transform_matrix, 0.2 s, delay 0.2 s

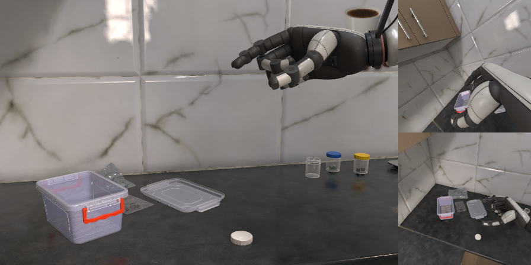R 387 324 348, -14 91 -39, 95 24 22, 67, tips 22 5 176, 21 124 178, 9 62 105, -14 57 94, -30 55 85. Camera -310 578 395, 96 -20 -22, -21 -98 0
matrix: -0.293 0.945 -0.145 0.387 0.340 0.244 0.908 0.324 0.894 0.217 -0.393 0.348; gripper: 0.067; thumb: 0.022 0.005 0.176; index: 0.021 0.124 0.178; middle: 0.009 0.062 0.105; ring: -0.014 0.057 0.094; little: -0.030 0.055 0.085

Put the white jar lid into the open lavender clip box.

matrix: -0.608 0.791 -0.069 0.387 0.511 0.457 0.728 0.326 0.607 0.407 -0.682 0.296; gripper: 0.042; thumb: 0.022 0.023 0.177; index: 0.021 0.109 0.178; middle: 0.009 0.062 0.106
